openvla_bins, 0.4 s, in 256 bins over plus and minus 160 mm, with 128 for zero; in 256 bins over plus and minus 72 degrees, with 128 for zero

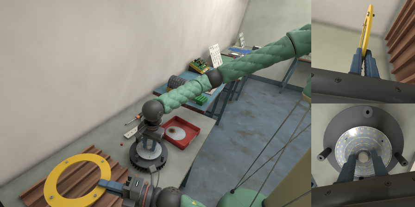R -30 204 765, -9 84 53, -92 -28 28, 34. L -158 247 491, -97 -19 15, -8 84 53, 7. Base. Camera 658, 9 -84 -53

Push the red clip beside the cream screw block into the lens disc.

115 104 122 128 128 128 79 128 128 128 128 128 128 0 128 128 128
